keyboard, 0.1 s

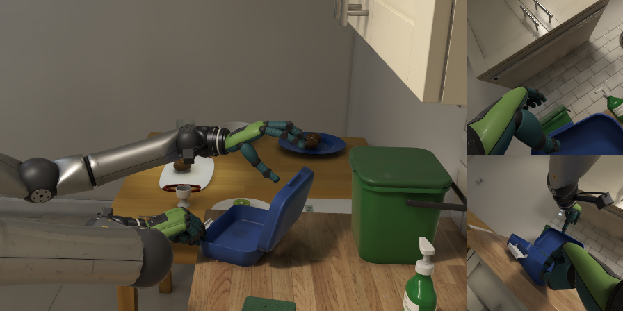R -65 650 1205, 66 70 27, 65 -71 26, 0, tips 16 46 123, 16 59 124, 6 44 70, -10 41 62, -21 40 56. L 119 465 1222, 82 53 -23, -51 85 14, 83, tips 15 2 124, 21 -96 126, 4 -95 125, -12 -96 122, -27 -93 108. Camera 683, 1 35 94, 100 -2 0

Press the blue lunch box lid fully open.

R> middle 0 0 -1 ring 0 0 -1 L> d7 f1 s3 q2 x1
